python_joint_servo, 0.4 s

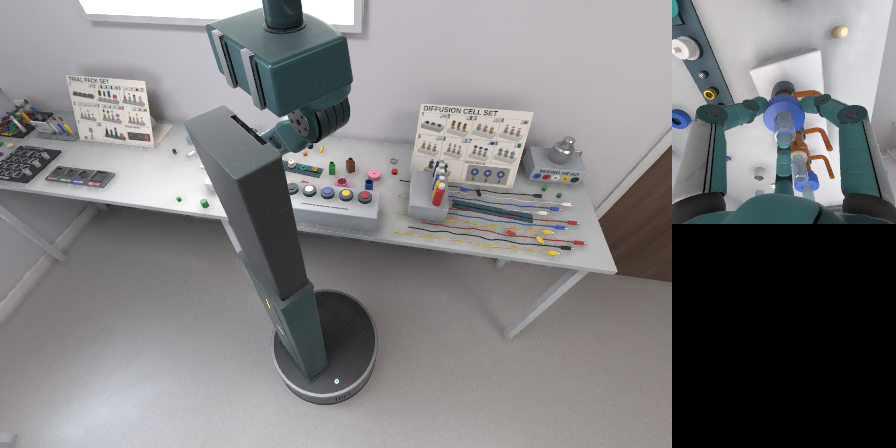R joints -96 42 51 -40 -100 -82, 99 506 124, 0 0 -100, -99 11 0, 43, tips 0 -30 152, 26 15 152, -25 15 152. Torso joints 835. Base. Camera -263 -488 986, 38 49 -79, 77 -64 -3
arm.servo_j([-1.670, 0.727, 0.886, -0.690, -1.737, -1.440])
arm.gripper.move(0.043)
arm.move_thumb(0.000, -0.030, 0.152)
arm.move_index(0.026, 0.015, 0.152)
arm.move_middle(-0.025, 0.015, 0.152)
torso.move(0.835)
base.move(0.000, 0.000, 0.000)

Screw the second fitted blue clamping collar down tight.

arm.servo_j([-1.646, 0.921, 0.490, -0.560, -1.838, -0.953])
arm.gripper.move(0.028)
arm.move_thumb(0.000, -0.020, 0.149)
arm.move_index(0.014, 0.008, 0.148)
arm.move_middle(-0.013, 0.007, 0.147)
